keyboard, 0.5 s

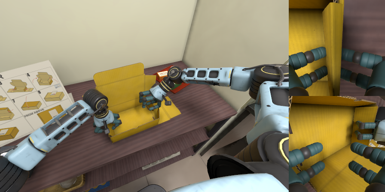R -2 491 377, -67 68 -29, -62 -73 -29, 40, tips 19 -28 113, 19 28 112, -19 28 113, -19 -29 113. L -180 560 294, 0 100 1, -92 0 -40, 14, tips 19 9 106, 19 -21 110, -19 -21 110, -19 9 106. Base. Camera 575, 0 74 68, 100 0 0

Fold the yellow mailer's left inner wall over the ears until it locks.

R> ring 0 1 0 L> f2 x14 thumb 0 1 1 ring 0 1 1
